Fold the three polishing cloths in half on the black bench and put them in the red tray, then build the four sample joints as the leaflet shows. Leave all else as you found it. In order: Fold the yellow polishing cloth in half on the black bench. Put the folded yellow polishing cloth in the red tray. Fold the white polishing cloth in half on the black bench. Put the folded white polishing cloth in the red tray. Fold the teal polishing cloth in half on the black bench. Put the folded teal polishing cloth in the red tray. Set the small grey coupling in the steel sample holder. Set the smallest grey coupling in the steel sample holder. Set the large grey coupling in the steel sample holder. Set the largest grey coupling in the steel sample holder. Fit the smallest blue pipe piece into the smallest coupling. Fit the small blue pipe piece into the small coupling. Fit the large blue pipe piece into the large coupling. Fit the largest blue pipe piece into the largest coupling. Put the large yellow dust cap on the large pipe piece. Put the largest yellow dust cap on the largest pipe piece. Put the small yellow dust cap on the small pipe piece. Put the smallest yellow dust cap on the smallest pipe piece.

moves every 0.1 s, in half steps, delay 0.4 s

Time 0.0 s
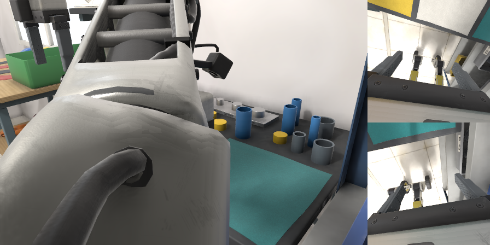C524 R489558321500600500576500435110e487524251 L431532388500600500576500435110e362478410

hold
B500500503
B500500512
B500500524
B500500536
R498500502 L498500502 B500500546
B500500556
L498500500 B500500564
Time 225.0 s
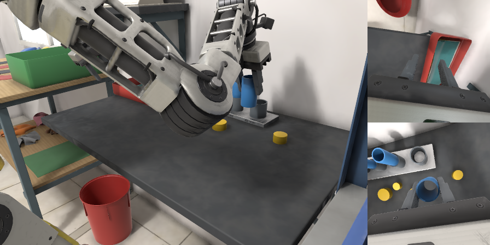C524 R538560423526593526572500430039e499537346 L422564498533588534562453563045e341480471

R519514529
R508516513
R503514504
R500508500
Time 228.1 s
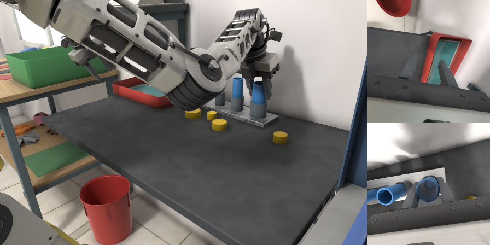C524 R548569440526593527572500430039e499535364 L422564498533588534562453563045e342480471

hold
R500476500
R500452500
R500442500
R498448498
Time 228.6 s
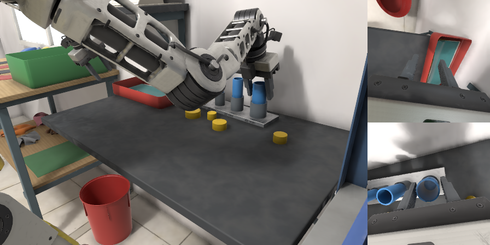C524 R548570440526593527572500430051e499535364 L422564498533588534562453563045e341480471

R483468493
R461488486
R435500474
R413500465
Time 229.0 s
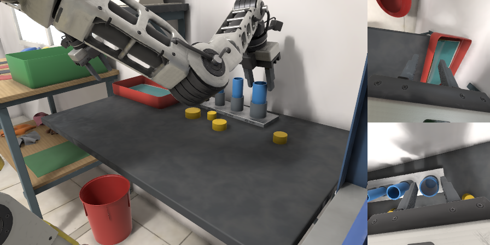C524 R548561440527593527572500430051e501533365 L422564498533588534562453563045e341480471

R403500461
R405504462
R424516469
R448532480
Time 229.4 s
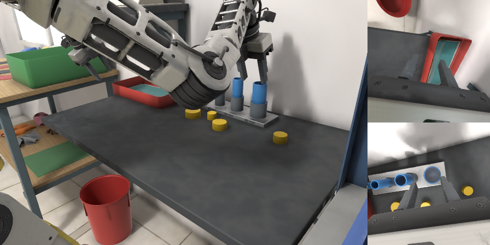C524 R540557437527593527572500430051e500535360 L422564498533588534562453563045e341480471

R474544490
R491552497
R500556500
R500556500
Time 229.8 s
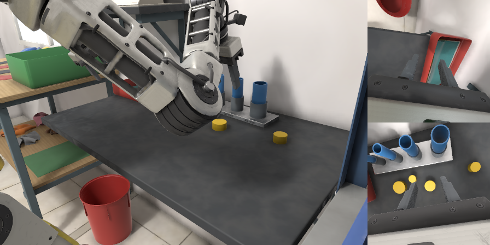C524 R521558429527592527572499430051e496541351 L422564498533588534562453563045e341480471

R500554500
R500550500
R500532500
hold
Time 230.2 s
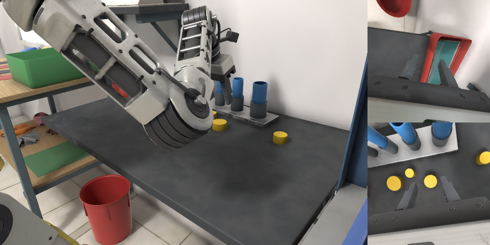C524 R518569427526593527572500430051e492545347 L422564498533588534562453563045e341480471

hold
hold
hold
hold
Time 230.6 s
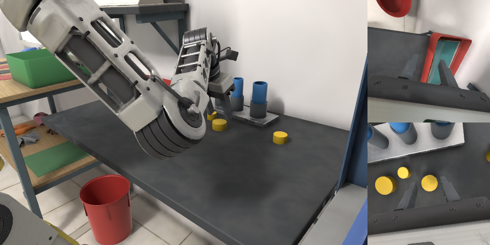C524 R518579427526593527572500430051e489547344 L422564498533588534562453563045e341480471

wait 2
R500510500
R500520500
R500524500
R500522500
R500522500
R500520500
